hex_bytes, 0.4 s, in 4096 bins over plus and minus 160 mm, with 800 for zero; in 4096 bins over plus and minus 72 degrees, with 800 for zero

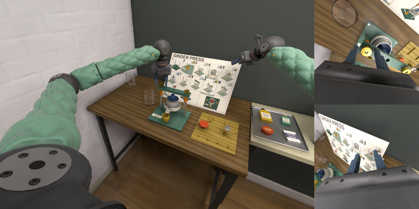R 464 291 823, -19 60 77, 97 -1 24, 39. L 24 412 789, 0 100 0, 98 0 -20, 49. Base. Head 41 35. Camera 610, 0 58 81, 100 0 0

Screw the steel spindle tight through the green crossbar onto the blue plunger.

800800800800800800A4B7FF8036E97FE7FC7D28F1800800800800800
